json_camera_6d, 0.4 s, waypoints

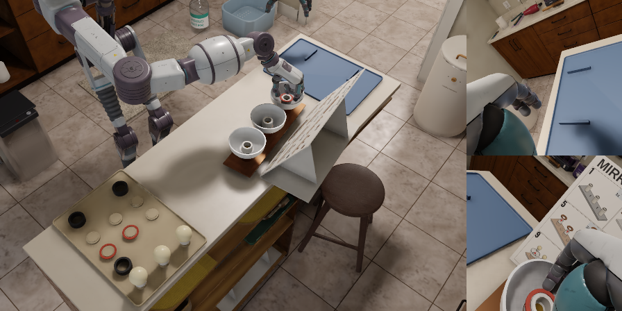R 204 -226 1689, 0 62 78, 94 26 -21, 30, tips 21 22 153, 22 90 155, 9 55 91. L 224 -597 1865, 0 63 77, -99 -11 9, 119, tips 22 22 148, 30 -138 149, 6 -138 150. Camera 1267, 0 -63 -78
{"right": {"position": [0.204, -0.226, 1.689], "rotation": [0.333, -0.738, 0.587, 0.943, 0.261, -0.208], "gripper": 0.030, "thumb": [0.021, 0.022, 0.153], "index": [0.022, 0.090, 0.155], "middle": [0.009, 0.055, 0.091]}, "left": {"position": [0.224, -0.597, 1.865], "rotation": [-0.137, 0.768, -0.626, -0.991, -0.105, 0.088], "gripper": 0.119, "thumb": [0.022, 0.022, 0.148], "index": [0.030, -0.138, 0.149], "middle": [0.006, -0.138, 0.150]}}

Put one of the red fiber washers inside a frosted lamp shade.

{"right": {"position": [0.204, -0.223, 1.693], "rotation": [0.333, -0.738, 0.586, 0.943, 0.260, -0.209], "gripper": 0.026, "thumb": [0.022, 0.025, 0.153], "index": [0.022, 0.086, 0.155], "middle": [0.009, 0.055, 0.091]}, "left": {"position": [0.224, -0.596, 1.865], "rotation": [-0.137, 0.768, -0.626, -0.991, -0.105, 0.088], "gripper": 0.119, "thumb": [0.021, 0.022, 0.147], "index": [0.030, -0.138, 0.149], "middle": [0.006, -0.138, 0.150]}}
